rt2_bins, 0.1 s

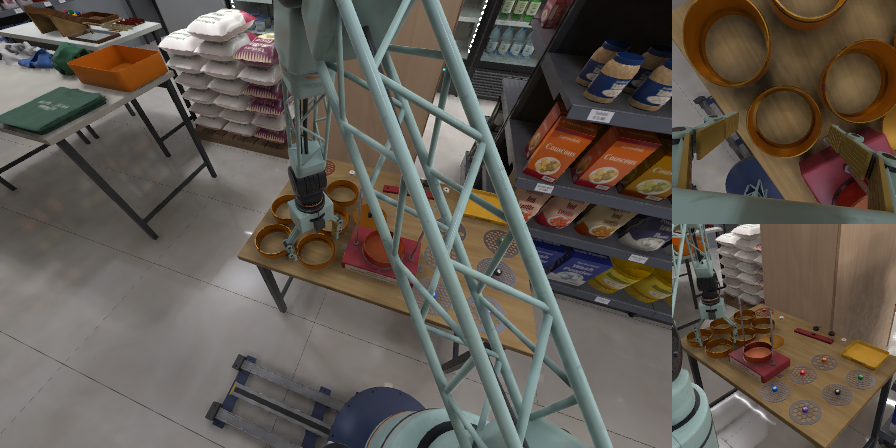R 511 482 59, 0 0 -100, 79 -61 0, 163. Base. Camera 50 235 854, 58 21 -79, 34 -94 0

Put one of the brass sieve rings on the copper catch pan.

0 128 128 124 128 128 128 20 128 128 128
